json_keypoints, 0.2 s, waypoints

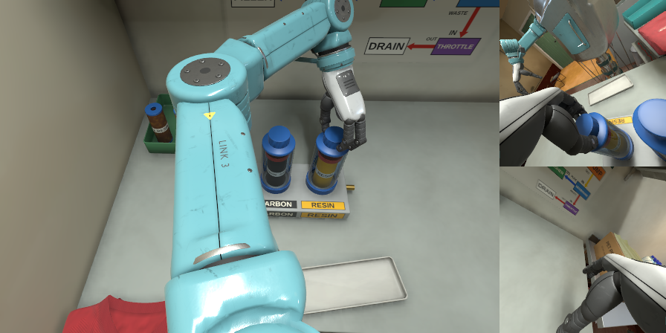R 460 -105 258, 0 0 -100, 100 0 0, 96, tips 15 -12 123, 21 106 124, 4 106 125. L 489 330 214, 0 -1 -100, 48 88 -1, 37, tips 15 -20 124, 21 -72 125, 4 -72 125. Base. Camera 71 256 671, 48 32 -82, 53 -85 -2
{"right": {"points": [460.4, -105.1, 378.0, 402.3, -105.3, 258.0, 518.3, -105.2, 258.0], "thumb": [15.0, -12.0, 123.1], "index": [21.2, 105.6, 124.3], "middle": [4.0, 106.3, 125.3]}, "left": {"points": [488.8, 331.1, 334.1, 502.9, 355.1, 214.0, 475.4, 305.2, 214.3], "thumb": [15.5, -20.3, 124.1], "index": [21.0, -72.3, 125.1], "middle": [3.8, -72.3, 124.8]}, "base": [0.0, 0.0, 0.000]}

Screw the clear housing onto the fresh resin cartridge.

{"right": {"points": [460.4, -105.4, 378.0, 402.3, -105.5, 258.0, 518.3, -105.4, 257.9]}, "left": {"points": [489.9, 328.8, 334.2, 517.8, 345.3, 214.3, 462.2, 313.6, 214.1], "thumb": [15.5, -17.3, 124.6], "index": [21.3, -75.4, 125.4], "middle": [3.7, -75.2, 124.9]}}
